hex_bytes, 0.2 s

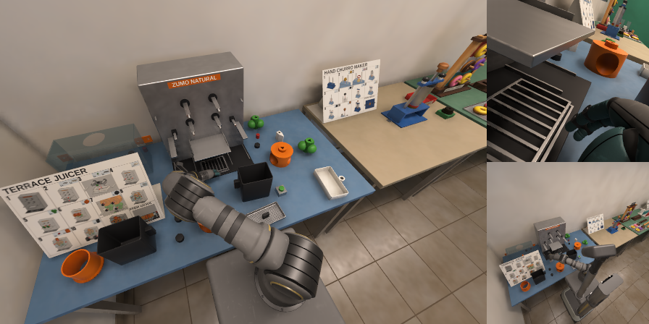R -166 753 534, -9 89 44, 94 -7 32, 76, tips 12 -5 104, 18 83 105, 4 83 105. Base. Camera 784, 0 77 64, 100 0 0

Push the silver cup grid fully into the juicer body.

7E78057CA80C7DF7E411C8008008007F57FC80C800800800800800800
